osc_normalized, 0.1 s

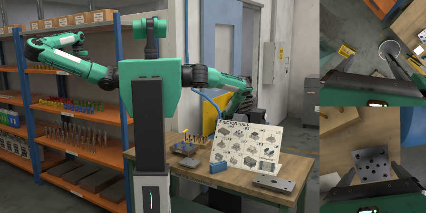R 600 -483 45, 1 1 -100, 84 -54 0, 110. L 301 504 643, 0 0 -100, 0 -100 0, 110. Base. Camera -1424 -196 773, 97 11 -22, 10 -99 -4

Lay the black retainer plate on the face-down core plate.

[-0.003, -0.004, -0.035, 0.000, 0.000, 0.000, -1.00, 0.000, 0.000, 0.000, 0.000, 0.000, 0.000, -1.00, 0.000, 0.000, 0.000]
